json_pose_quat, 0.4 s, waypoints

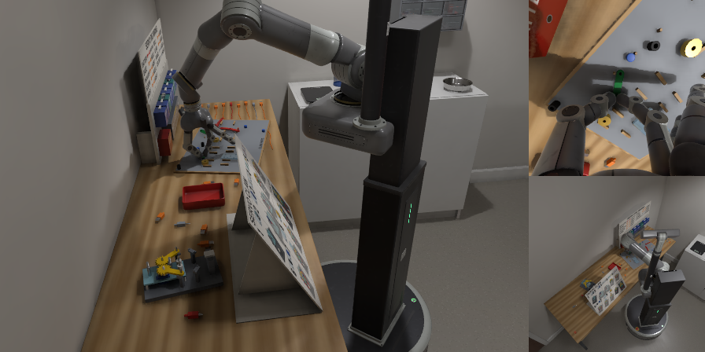R 563 186 893, -2 -8 -100, -29 -95 9, 0, tips 0 -14 175, 30 120 161, 0 9 178, -30 118 163. Base. Camera -486 1220 1611, 52 -70 -50, -81 -58 -4
{"arm": {"position": [0.563, 0.186, 0.893], "rotation": [0.043, 0.988, -0.146, -0.005], "gripper": 0.000, "thumb": [0.000, -0.014, 0.175], "index": [0.030, 0.120, 0.161], "middle": [0.000, 0.009, 0.178], "ring": [-0.030, 0.118, 0.163]}, "base": [0.000, 0.000, 0.000]}

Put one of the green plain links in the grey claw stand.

{"arm": {"position": [0.562, 0.185, 0.901], "rotation": [0.045, 0.988, -0.146, -0.006], "thumb": [0.000, -0.006, 0.172], "index": [0.030, 0.106, 0.170], "middle": [0.000, -0.003, 0.173], "ring": [-0.030, 0.106, 0.171]}}
